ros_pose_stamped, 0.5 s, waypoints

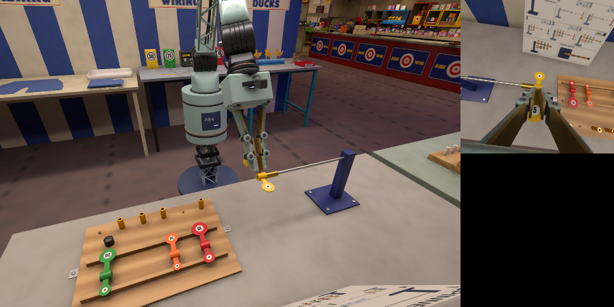R 970 -114 189, 49 0 -87, -1 -100 0, 11. Camera 1449 -385 547, -80 31 -52, 36 93 1
pose: {position: {x: 0.9704, y: -0.1143, z: 0.1888}, orientation: {x: 0.968, y: -0.004, z: 0.253, w: 0.001}}
gripper: {position: 0.0114}

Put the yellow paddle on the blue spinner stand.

pose: {position: {x: 0.9714, y: 0.0656, z: 0.1889}, orientation: {x: 0.968, y: -0.004, z: 0.251, w: 0.000}}
gripper: {position: 0.0001}
